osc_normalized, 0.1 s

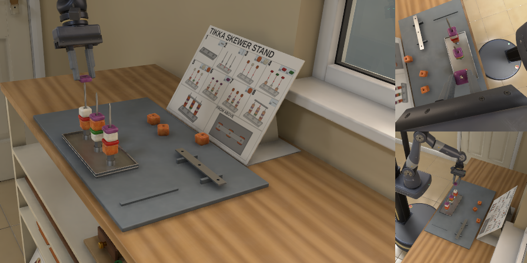R 463 43 196, -1 -41 -91, -100 0 1, 30. Base. Camera 56 -1072 585, 51 75 -42, 84 -54 6

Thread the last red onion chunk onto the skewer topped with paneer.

[0.002, 0.001, -0.024, 0.000, 0.000, 0.000, 0.53, 0.000, 0.000, 0.000]
